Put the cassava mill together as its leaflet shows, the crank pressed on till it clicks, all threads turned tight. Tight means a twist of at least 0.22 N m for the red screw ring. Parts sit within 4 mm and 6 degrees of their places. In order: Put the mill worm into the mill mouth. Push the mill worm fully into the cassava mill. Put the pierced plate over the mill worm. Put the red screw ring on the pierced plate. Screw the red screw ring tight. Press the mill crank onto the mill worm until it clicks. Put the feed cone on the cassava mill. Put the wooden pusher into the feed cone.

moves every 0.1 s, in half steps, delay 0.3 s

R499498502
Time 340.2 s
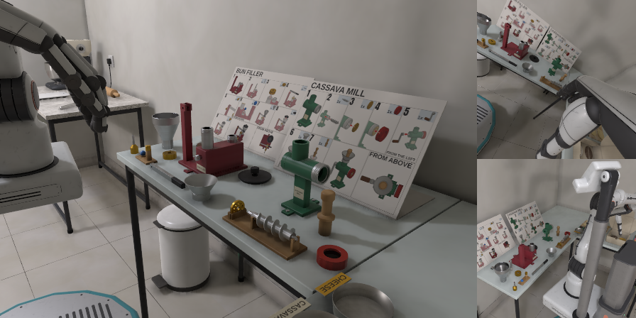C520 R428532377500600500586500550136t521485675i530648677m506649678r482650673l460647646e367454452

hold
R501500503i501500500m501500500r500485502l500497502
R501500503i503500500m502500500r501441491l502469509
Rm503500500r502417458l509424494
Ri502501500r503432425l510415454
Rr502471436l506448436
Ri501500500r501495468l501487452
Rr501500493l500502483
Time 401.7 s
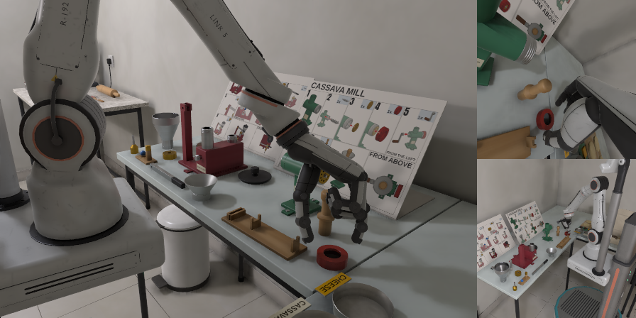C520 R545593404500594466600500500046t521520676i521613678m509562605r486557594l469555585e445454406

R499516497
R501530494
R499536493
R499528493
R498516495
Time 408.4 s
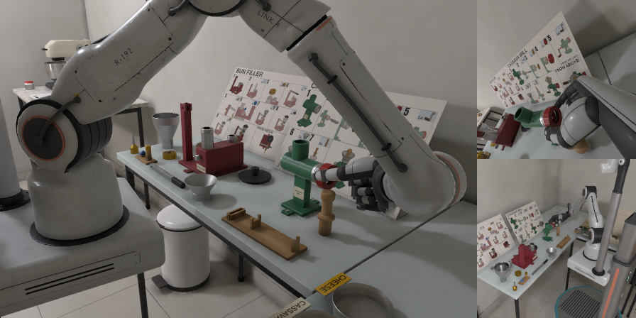C520 R551579441434533568575526560032t522530676i522603678m509564589r486561580l469560572e493483389

hold
R497498503
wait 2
R497498503491500511500
R498500504480500524500
R500500504479500528500
R498500504478500530500
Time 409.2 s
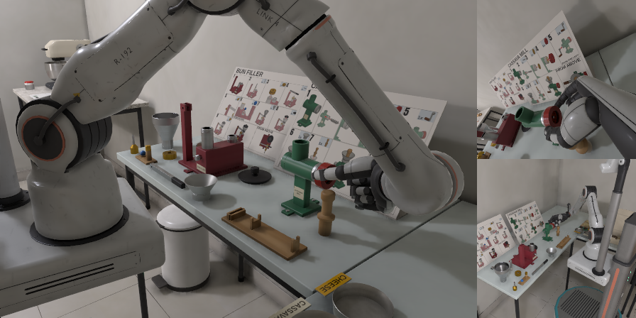C520 R551578441434533568575528560032t522530676i522603678m509564589r486561580l469560572e493483389

R498500504476500529500
R498500504476500529500
R498500505477500527500
R498502505479498528500
R498502504478498530500
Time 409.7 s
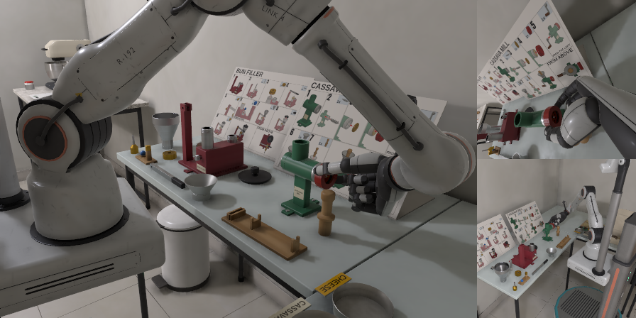C520 R551579442426528562564558551032t522530676i522603678m509564589r486561580l469560572e494483393

R498502504478498530500
R496502505477500527500
R496502505476500529500t501520496
R497502503478498530500
R497502503480498530500
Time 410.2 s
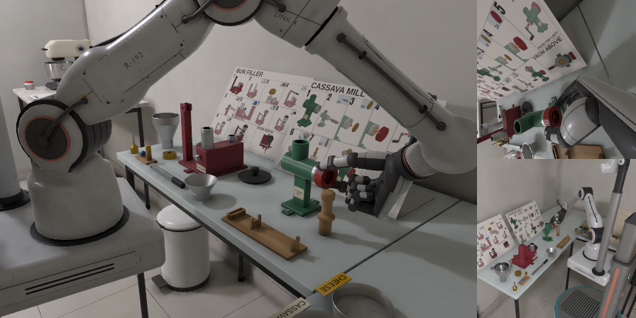C520 R551579442420520557546581536032t522530676i522603678m509564589r486561580l469560572e498488396

R496502505478498530500
R496502505478498530500
R497502503479498528500
R497502503481500529500
R496502505487500518500
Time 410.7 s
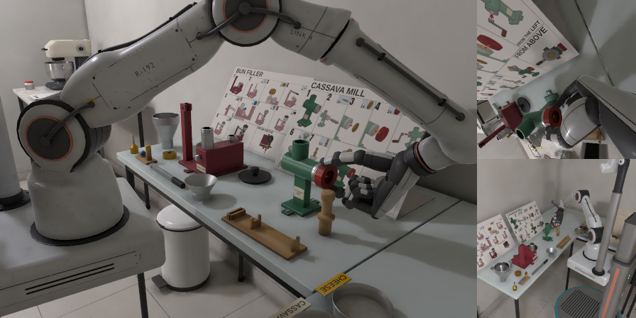C520 R552579442416510554522596517032t522530676i522604678m509564589r486561580l469560572e504496400

hold
R495498502
hold
hold
R497498501500500500500
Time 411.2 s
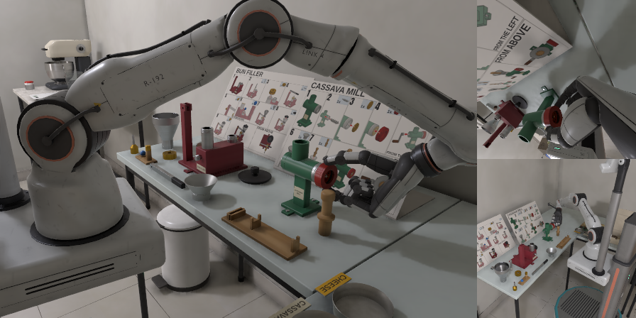C520 R552579442415503553507600505032t521530676i522603678m509564589r486561580l469560572e507502401

hold
hold
hold
R497498501
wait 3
Rt501514498i501486498
Rt500504500i500496500
Rt500499500i500501500
Rt500499500i500501500r501500500l499500500
Rt500498500i500501500
Rt500498500i500502500
Rt500495500i500505500m500499503r500499502l501500502
R498498499m500499508r499499502l502496504
Ri500502500m500499508r499497508l501498504
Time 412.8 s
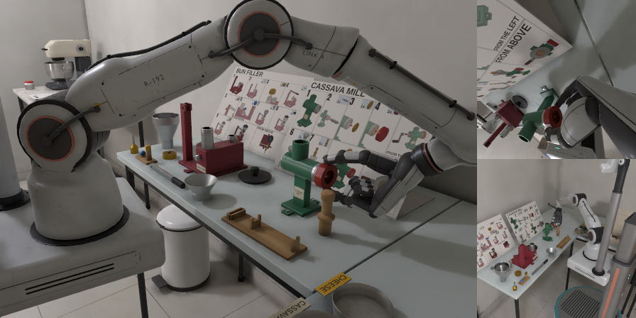C520 R552579442415503553506600505037t521527676i521606678m509564589r487561580l467560572e507502401

Rt501499500m500500509r499498505l501498507
R500498496499500497500t501497500i500502500m500499508
R511494481496504494500i500503500m500499507r500500503l500500504
R519490467494508489500t500497500l501500502
R517486468489512482500r500500503l501500502
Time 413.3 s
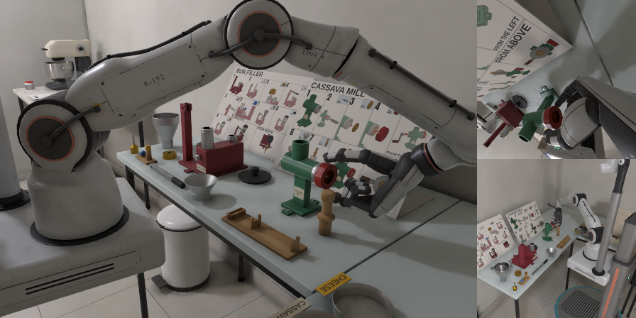C520 R552579442415504553507600505042t521523676i521610678m509562602r485558587l469556580e507502401

R507482479482518477500r500500503l501500502
R498480490482520472500r500500503l500499502
R491482496482520472500
R488484501479522473500r500499502l501499501
R484484506479522473500
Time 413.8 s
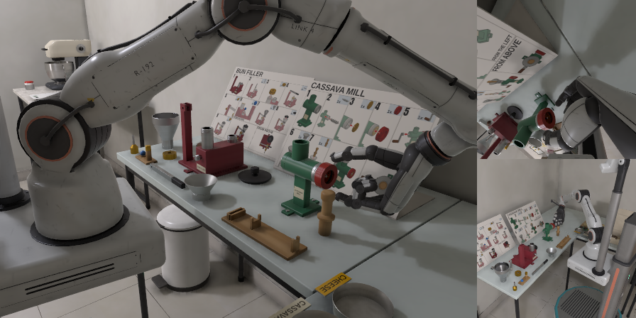C520 R556577436425523562524597492046t521520676i521613678m509562605r486558592l469556584e498488398

R480486511482520472500
R476488515482520472500
R470490524481520474500
R465492528484518477500
R477496518491510485500
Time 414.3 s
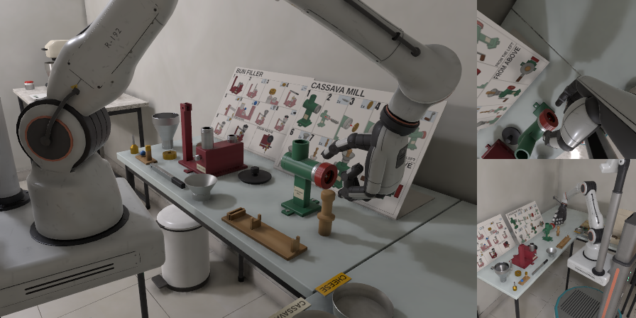C520 R553575438447550569543586471046t521520676i521613678m509562605r486557593l470555585e477467401

R490498507496504494500
hold
hold
hold
R496498505498500499500
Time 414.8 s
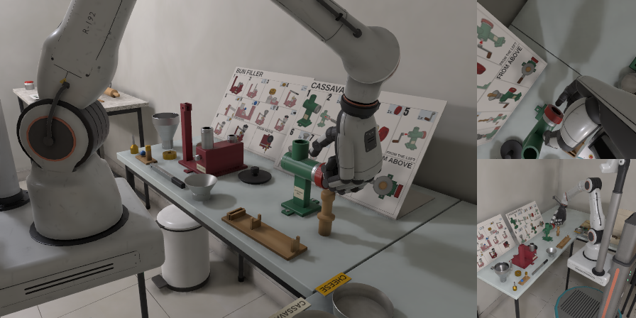C520 R549575442460560569549578460046t521520676i521613678m509562605r486557593l470555585e465460403

R493498510
R493498510
R492500503
R482500492
R471498482
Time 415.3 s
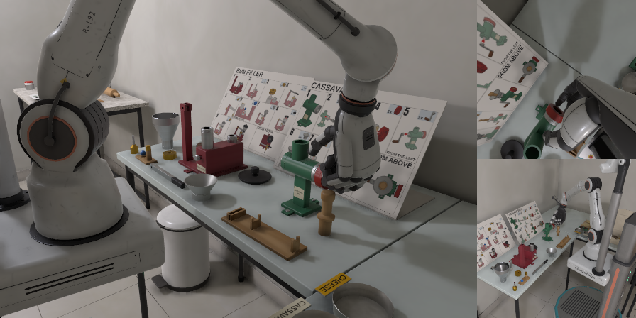C520 R548575444460561568549577460046t521520676i521613678m509562605r486557593l470555585e464460404

R470486480
R474474484i500498500
R481464489i500497500
R489462495
R502462505i500495500
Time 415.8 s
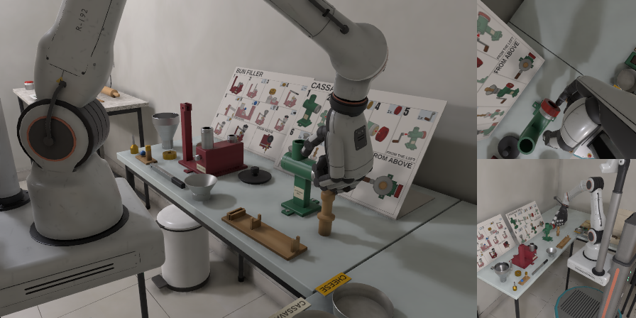C520 R543573440460561568549577459047t521520676i521615678m509562605r486557593l470555585e458457403

R512464512
R520470520i501494500
R524480524
R530492527
R528506526i501494499
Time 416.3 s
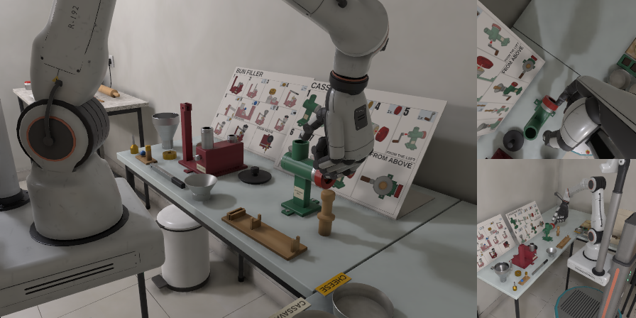C520 R544564441460562568549577459047t521520676i521615678m509562605r486557593l470555585e455456403

R524518524
R519528522i501496500
R510534516
R501538507
R489538500i501498500
